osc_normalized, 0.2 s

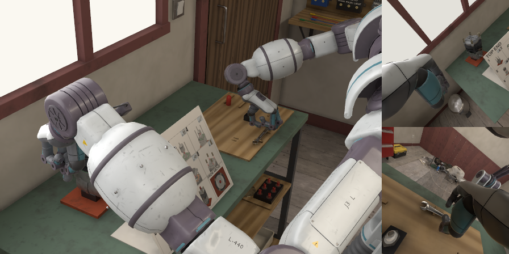R 399 -478 40, -8 1 -100, -98 20 8, 13, tips 24 35 133, 26 81 135, 9 54 93. L 677 474 401, 0 0 -100, -87 50 0, 0, tips 29 -55 100, 26 -61 154, 8 -55 93. Base. Camera 178 1207 1038, 25 -82 -51, -95 -31 3

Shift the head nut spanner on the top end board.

[0.009, 0.002, -0.087, 0.000, 0.000, 0.000, 0.78, 0.000, 0.000, 0.000, 0.000, 0.000, 0.000, 0.000, 0.000, 0.000, 0.000, 0.000, 0.000, 0.000, 0.000, 0.000, 1.00, 0.000, 0.000, 0.000, 0.000, 0.000, 0.000, 0.000, 0.000, 0.000, 0.000, 0.000, 0.000]
